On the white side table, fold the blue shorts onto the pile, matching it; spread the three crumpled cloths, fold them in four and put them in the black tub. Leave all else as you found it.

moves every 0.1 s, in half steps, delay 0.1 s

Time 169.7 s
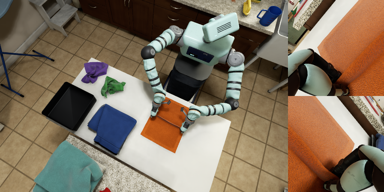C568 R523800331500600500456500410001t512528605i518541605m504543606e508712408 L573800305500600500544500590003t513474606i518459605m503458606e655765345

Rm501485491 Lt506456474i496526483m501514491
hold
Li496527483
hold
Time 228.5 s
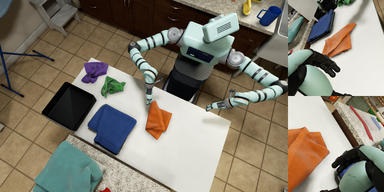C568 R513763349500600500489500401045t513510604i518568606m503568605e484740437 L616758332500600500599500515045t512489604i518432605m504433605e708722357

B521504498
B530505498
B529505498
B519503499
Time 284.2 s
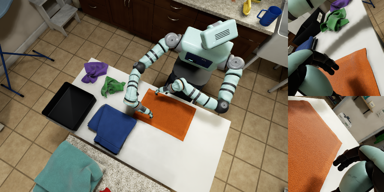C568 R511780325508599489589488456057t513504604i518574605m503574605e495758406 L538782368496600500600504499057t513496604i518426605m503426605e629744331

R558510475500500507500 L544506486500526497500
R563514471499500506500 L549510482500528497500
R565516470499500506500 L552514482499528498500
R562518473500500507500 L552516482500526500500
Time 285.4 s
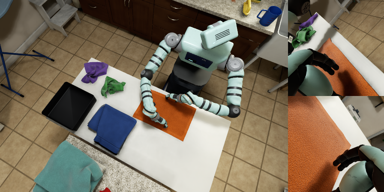C568 R534795313497599490590498457057t513504604i518574605m503574605e508763397 L557795361498600501590502457057t513496604i518426605m503426605e648754329

R501524502 L501526502
R501516502 L502516503
hold
hold
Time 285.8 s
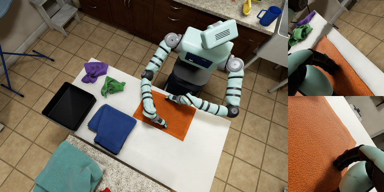C568 R534800313497599490590498457058t512504604i518574605m503574605e509765397 L557800361498600500590502457057t512496604i518426605m503426605e648757330

Lm500499500
Rt500504500i500497500m500497500 L500500500t501497500i500503500m500503500
Rt500507500i500495500m500495500 Lt501494500i500506500m500505500
Ri500495500
Ri500495500m500495500 Li500505500m500505500
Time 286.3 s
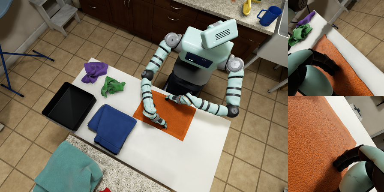C568 R534800313497599490590498457051t512507604i518571605m503571605e509765397 L557800361498600501590502457052t512494604i518430605m503429605e648757330

Rt501505500i500495500m500495500 Lt500494500i500505500m500505500
Rt501505500i500495500m500495500 Li500505500m500505500
Rt501505500i500495500m500495500 Lt500495500i500505500m500505500
Rt501505500i500495500m500495500 Lt501495500i500505500m500505500
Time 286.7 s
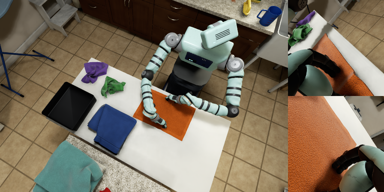C568 R534800313497599490590498457044t512510604i518567605m503565605e509765397 L557800361498600501590502457044t512491604i518435605m503434605e648757330

Rt501505500i500495500m500495500 Lt501495500i500505500m500505500
R500500503t501505500i500495500m500495500 Li500505500m500505500
Ri500495500m500495500 Lt500495500i500505500m500505500
Rt501505500i500495500m500495500 Lt500495500i500505500m500505500
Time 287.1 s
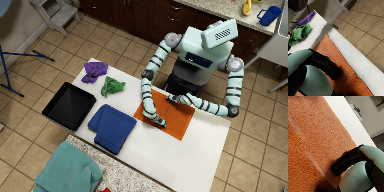C568 R534800313497599490590498457035t512513604i518562605m503560605e509765397 L557800361498600501590502457036t512488604i518440605m503439605e648757330

Ri500495500m500495500 Lt500495500i500505500m500505500
Rt501505500i500495500m500495500 Lt500495500i500505500m500505500
Rt500505500i500495500m500495500 Lt501495500i500505500m500505500
Ri500495500m500495500 Lt501495500i500505500m500505500
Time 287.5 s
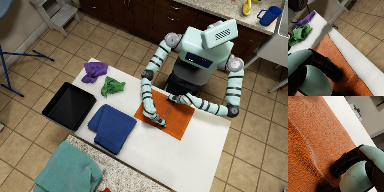C568 R534800313497599490590498457027t512516604i517557605m503554605e509765397 L557800361498600501590502457027t512485604i518445605m503445605e648757330

Rt500505500i500495500m500495500 Lt501495500i500506500m500505500
Rt501505500i500495500m500494500 Lt500494500i500506500m500505500
Rt501505500i500494500m500494500 Lt500494500i500506500m500505500
Rt501506500i500494500m500494500 Lt500494500i500506500m500505500
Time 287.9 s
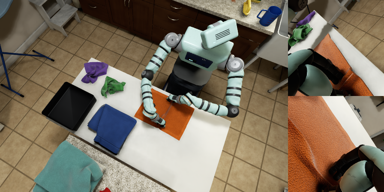C568 R534799313497599490590498457019t512519605i517552606m503549606e509765397 L557800361498600501590502457018t512481605i518451606m503450605e648757330

Rt501506500i500493500m500494500 Lt500493500i500506500m500505500
Rt500507500i500493500m500494500 Lt500492500i500507499m500506500
Rt500507500i500492499m500494499 Lt500492499i500507498m500506499
Rt500507500i500491498m500494499 Lt500496499i500506498m500507499
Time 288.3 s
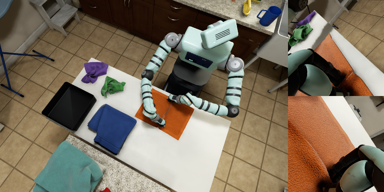C568 R534799313497599490590498457007t513524605i518545606m503542606e509765397 L557800361498600501590502457008t512478605i518459605m503456605e648757330

Rt500508499i500492497 Li500501500m500506500
Rt501512497i499491497m501495498 Lm500505500
Rt503527490i498482492m501490495 Lt502481495i499508497m500503498
Rt505539480i497475486m502485491 Lt504466487i498519490m501508494
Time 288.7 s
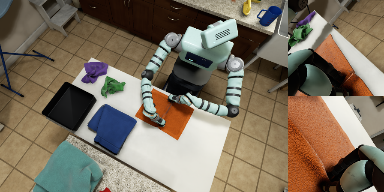C568 R534799313497599490590498457004t513525605i517542605m504541606e509765397 L557800361498600501590502457006t512478605i518459605m503460605e648757330

Rt506542477i497473484m501484490 Lt506457477i497525484m501511491
Rt506542476 Lm502512492
Ri496474484m501484490 Lt507460478
hold
Rt506542476i496474483 Li497525484m502514492
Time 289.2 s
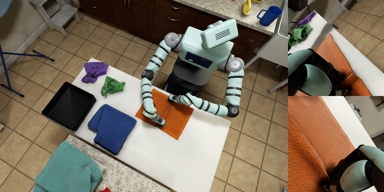C568 R534799313497599490590498457002t513526605i518540605m504541606e509765397 L557800361498600501590502457002t512474604i518459605m503458605e648757330

Lt507460478i497526484
hold
hold
Lm502515492
hold
hold
Li496526483
Lt507459477
hold
hold
L501502502
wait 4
R501480502499502498500 L501482502500500497500
R503458500498502497500 L500460500499500496500
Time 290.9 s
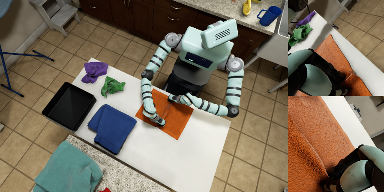C568 R534797313498599489590497456002t513526605i518540605m504541606e509765397 L557797361499600500590501457002t512474604i518460605m503459606e648755329

R504442502496500495500 L500442500499500496500
R507432503498500494500 L502432503496500495500
R510426500498500494500 L504424505496500495500
R513424498497500492500 L504422502498500494500
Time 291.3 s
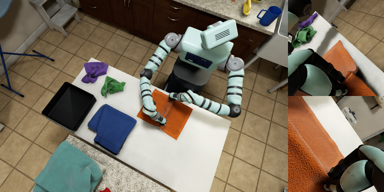C568 R536785313501599488590493456002t513526605i518540605m504541607e507759396 L557785361502600498590497457002t512474604i518460605m503459606e646744327

R514422495496500491500 L504422499497500492500
R514422495495500489500 L508422497497500492500
R516422495493500487500 L514422495497500492500
R520426493493500487500 L518424494496500491500
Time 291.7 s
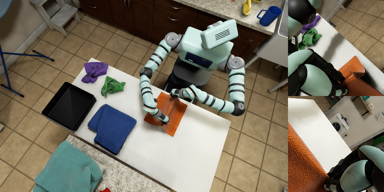C568 R539768311509598484589485457002t513526605i518540605m504541607e506752394 L559768359508600496590491457002t512474604i518460605m503459606e645730327

R521430492493500487500 L521430492496500491500
R521436492493500487500 L525436490497500492500
R521444492495500489500 L523446491498500494500
R520454493496500491500 L520456493498500494500
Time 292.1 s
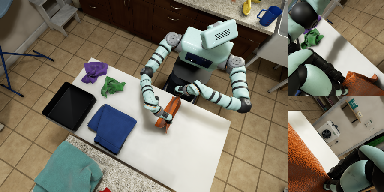C568 R544754309518596480587475458002t513527605i518540605m504541607e508747391 L564755357513599494589485457002t512474604i518460605m503459606e647720328

R512474499 L513474498
R504490502 L506488501i496525484
hold
hold
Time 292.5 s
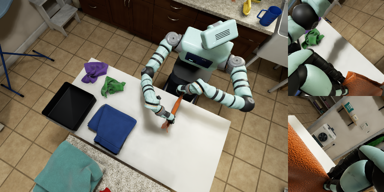C568 R545751308520596479586473458002t513527605i518540605m504541607e509745390 L566751356515599493589484457002t512474605i518460605m503459606e648717328

hold
Lm502515491
hold
R500498503 L500500503
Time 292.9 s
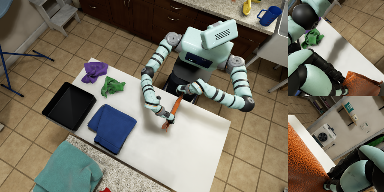C568 R545751308520596479586473458002t513527605i518541605m504541607e509745390 L566751356515599493589484457002t512474605i518460605m503459606e648717328

hold
R500498503 L500498503
hold
hold
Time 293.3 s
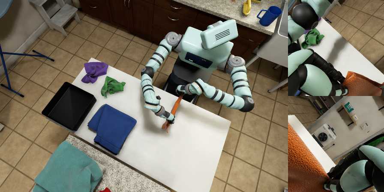C568 R545751308520596479586473458002t513527605i518541605m504541607e509746391 L565752356515599493589484457002t512474605i518460605m503459606e647717328

hold
hold
hold
hold
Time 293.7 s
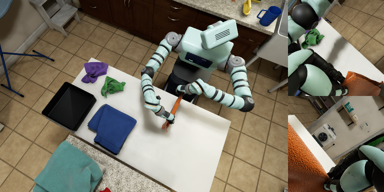C568 R545751308520596479586473458002t513527605i518541605m504541607e509746391 L565752356515599493589484457002t512474605i518460605m503459606e647717328

hold
R498500504 L500500503
R487514509499500498500 L487514509499500498500
R473530517498500497500 L473530517
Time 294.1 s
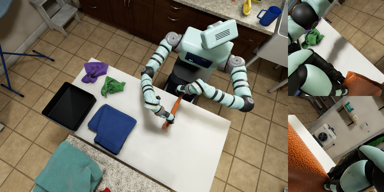C568 R544753309520596479586472458002t513527605i518541605m504542607e508747391 L564753357515599493589483457002t512474605i518460605m503459606e646718328

R459542522496500495500 L461542521499500498500
R453548524496500495500 L455548523498500497500
R453554527 L451554528
R449556529499500496500 L449556529
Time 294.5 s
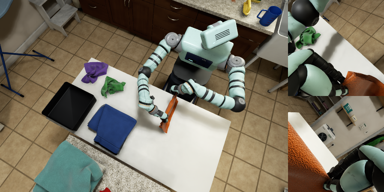C568 R534764313523595477585469458002t513527605i518541605m503542607e503756398 L555764362518598492588481457002t512474605i518460605m503459605e635723329

R445558530 L447560529499500498500
R443562531498500497500 L443564531
R443564531 L441562531
R442560529 L441562531498498501500
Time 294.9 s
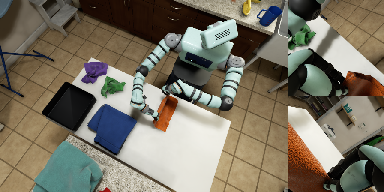C568 R521778320526593476584466459002t513527605i518541605m503542607e499765406 L542778368519598492588479457002t512474605i518460605m503459605e622731334

R442556529500500500500 L443558531
R445552530 L443554531498500501500
R448546530 L445546530
R448538530 L448538528
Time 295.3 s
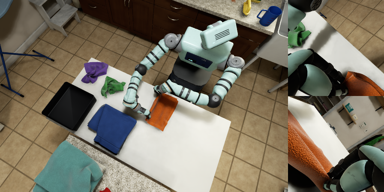C568 R508791326526593475584465459002t513527605i518541605m503542607e496769412 L529791374520598491588478457002t512474605i518460605m503459605e609739342

R453528527 L453530527
R461520521 L459522522
R479508512 L478510514
hold
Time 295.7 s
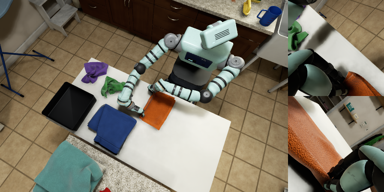C568 R500796330526593475584465459002t513527605i518541605m503542607e495769415 L520796379519598491588479457002t512474605i518460605m503459605e602743349

R503496500
L503496500
hold
hold
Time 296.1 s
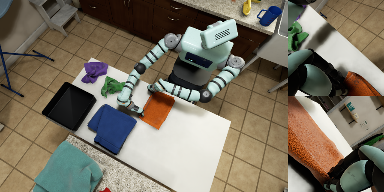C568 R500796330526593476584466459002t513527605i518541605m503542607e495769414 L520796379519598491588479457002t512474605i518460605m503459605e602743349

hold
L503494500
R503494500
hold
R504496502
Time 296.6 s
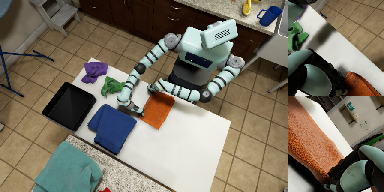C568 R500796330526593476585466459002t513527605i518541605m503542607e495769414 L520796378519598491588479457002t512474605i518460605m503459605e602743349

hold
hold
R512480496 L514482495
R523464491501500502500 L525466490501500502500
R533456488502500503500 L531456488
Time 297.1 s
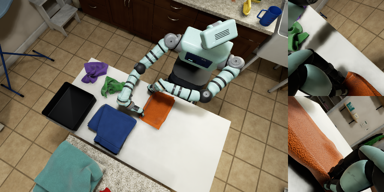C568 R502792329525594476585466459002t513527605i518541605m503542607e495768414 L522793377518598491588480457002t512474605i518460605m503459605e604741347

R535454487502500503500 L535454487501500502500
R537448486501500504500 L538450485501500502500
R540446483501500504500 L540446483502500503500
R543444481504500505500 L543444481
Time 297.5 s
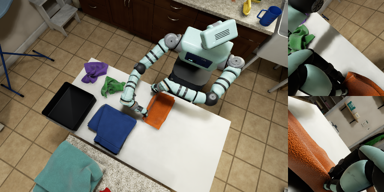C568 R508783326523595477586470458002t513527605i518541605m503542607e495764411 L529784374516598492588482457002t512474605i518460605m503459606e611735340

R546442479504500505500 L546442479501500502500
R549438479 L549440479501500502500
R551436478500500503500 L549438479
R551434478 L551436478
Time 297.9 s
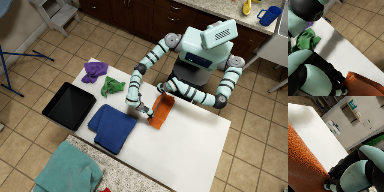C568 R518771321520596479586473458002t513527605i518541605m504542607e497758405 L539771369514599493589484457002t512474605i518460605m503459606e621728334

R554434479 L552436477
R555436477501500502500 L555436477501500502500
R554438476 L555438477
R556444475 L556444475
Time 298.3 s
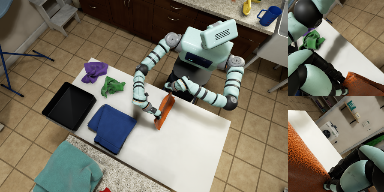C568 R529758316518596480587475457002t513527605i518540605m504542607e501749397 L550758364513599493589485457002t512474605i518460605m503459606e633721330

R557450476500500503500 L556450475
R558456475 L557458476502500499500
R558462475 L557464476
R557470476 L557470473
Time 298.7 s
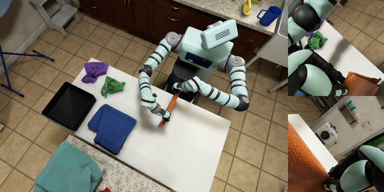C568 R541748310517597480587476458002t513527605i518540605m504542607e509741390 L562748358513599494589486457002t512474605i518460605m503459606e646716328

R555474477 L556474475
R555476477 L552476477
R551480478 L551480478
R546484482 L548484480
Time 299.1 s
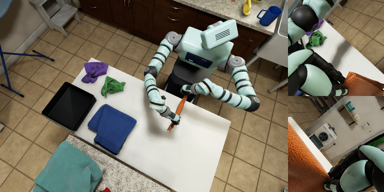C568 R553743304517597480587476458002t513527605i518540605m504542607e517736385 L574743352513599494589486457002t512474605i518460605m503459606e658715328

R538486485 L540488483
R521492492 L521492492
hold
R498496504
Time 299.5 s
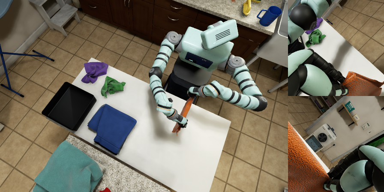C568 R560741300517597480587476458002t513527605i518540605m504542607e522734383 L581742349513599494589486457002t512474605i518460605m503459606e663715329

hold
hold
hold
hold
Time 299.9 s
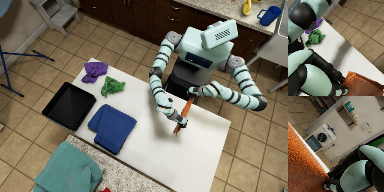C568 R560741300517596480587476458002t513527605i518540605m504542607e522734383 L581742349513599494589485457002t512474605i518460605m503459606e663715329

hold
R497498507
L498498504
R498498504
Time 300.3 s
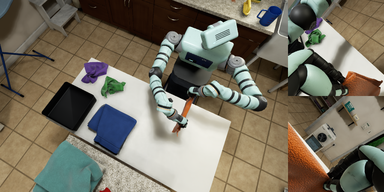C568 R560741301517596480587476458002t513527605i518540605m504542607e521734383 L581742349513599494589485457002t512474605i518460605m503459606e663715329

hold
hold
hold
hold
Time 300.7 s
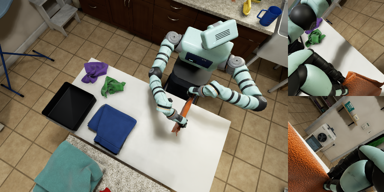C568 R560741301517596480587476458002t513527605i518540605m504542607e521734383 L580742349513599494589485457002t512474605i518460605m503459606e663715329

R499496506
hold
hold
hold
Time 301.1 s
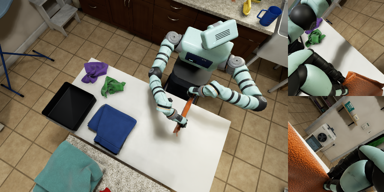C568 R560741301517596480587476458002t513527605i518540605m504542607e521734383 L580742349513599494589485457002t512474605i518460605m503459606e663715329

R490518507499500498500 L491518509
R478538514498500497500 L478536514499500498500
R465540520498500494500 L466540517496500495500
R454532526497500492500 L456534524496500495500
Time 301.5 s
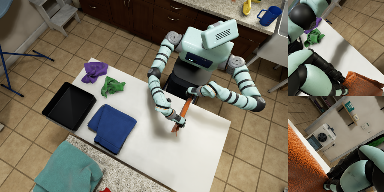C568 R557747302519596479587474458002t513527605i518541605m504542607e516741385 L577747351514599493589484457002t512474605i518460605m503459606e658717328

R442526532496500491500 L442526532496500495500
R433520536496500491500 L433520536
R425520540497500492500 L428518540498500497500
R423522541497500492500 L423522541498500497500
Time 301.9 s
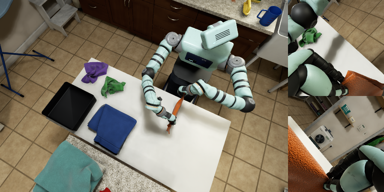C568 R541754310525594476585466458002t513527605i518541605m503542607e506750394 L562754358519598491588479457002t512474605i518460605m503459606e642718329

R423526541498500494500 L422526542498498497500
R423530541498498497500 L423528541
R428536537499498498500 L428536537
R434546535 L434546535498500501500
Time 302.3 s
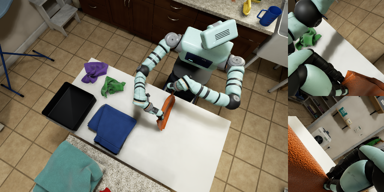C568 R526760317528592474584463460002t513527605i518541605m503542607e498757403 L547760365521597490588477458002t512474605i518460605m503459606e624721334

R441558531 L439556532
R443564531500500500500 L442564529i496525484
R447564529 L448566528
R450562526502500503500 L450564526502500503500
